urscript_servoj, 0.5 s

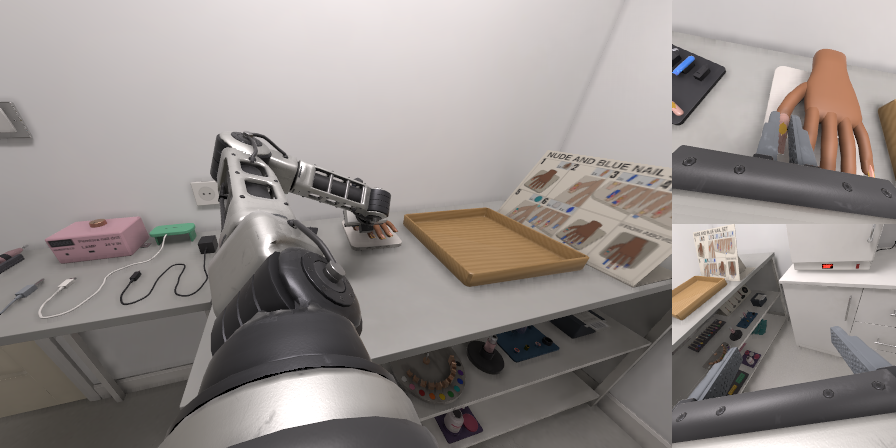R joints -4 60 47 135 -85 75 0, 378 -302 241, 76 50 -42, 55 -84 0, 110. L joints 48 113 -70 109 -137 71 105, 258 696 77, 6 78 -62, 100 -7 0, 13. Torso joints 313. Base. Head 78 27. Camera 58 88 396, 19 87 -45, 98 -21 0
servoj([-0.0725, 1.0461, 0.8120, 2.3506, -1.4868, 1.3012, -0.0061]) # right
rq_move(0) # right
servoj([0.8412, 1.9652, -1.2260, 1.9082, -2.3905, 1.2414, 1.8385]) # left
rq_move(226) # left
set_torso([0.313])
set_base([0.000, 0.000, 0.0000])
set_head([1.3604, 0.4708])

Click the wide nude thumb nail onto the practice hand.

servoj([-0.0707, 1.0484, 0.8129, 2.3492, -1.4846, 1.3019, -0.0048]) # right
servoj([0.8461, 1.9738, -1.2058, 1.9041, -2.3414, 1.2448, 1.7953]) # left
rq_move(248) # left
